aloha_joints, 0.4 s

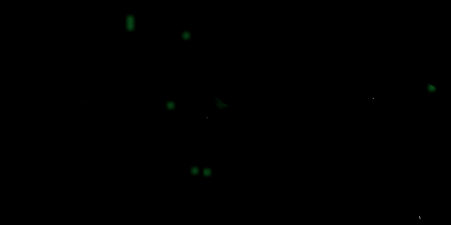R joints 161 -5 48 79 59 -77 69, 458 -19 1395, 1 1 -100, 99 16 1, 40. L joints 151 -12 -10 108 -2 -1 94, 651 282 1216, 68 19 -71, 73 -7 68, 40. Torso joints 770. Camera 379 762 1566, 41 -77 -49, -88 -48 0
[2.631, -0.210, -0.172, 1.877, -0.031, -0.021, 1.648, 1.00, 2.810, -0.084, 0.832, 1.387, 1.028, -1.352, 1.208, 1.00, 0.770]

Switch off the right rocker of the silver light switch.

done
